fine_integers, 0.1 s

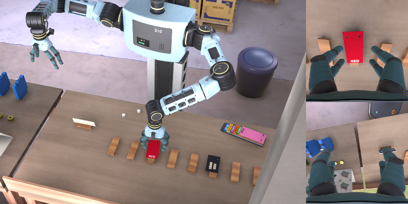R 389 -415 265, 0 0 -100, 0 100 0, 112, tips 19 -66 131, 19 66 131, -19 66 131, -19 -66 131. L 487 172 52, -1 1 -100, -21 98 1, 63, tips 19 40 131, 19 -40 131, -19 -40 131, -19 40 131. Base. Camera 1420 551 1352, -64 -27 -72, -39 92 0
38852,-41453,26472,-3,-31400,-16,11170,1858,-6585,13116,1857,6570,13121,-1857,6570,13121,-1857,-6569,13122,48736,17207,5234,3375,-31151,-166,6348,1857,3981,13122,1857,-3987,13105,-1857,-3985,13108,-1857,3977,13124,0,0,0

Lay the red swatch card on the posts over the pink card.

38836,-41429,26482,-1,-31408,-15,11170,1858,-6583,13117,1857,6567,13123,-1857,6567,13123,-1857,-6567,13123,49394,16304,3954,4172,-31106,-83,6397,1857,3975,13122,1857,-3942,13105,-1857,-3942,13109,-1857,4013,13124,-6,16,1
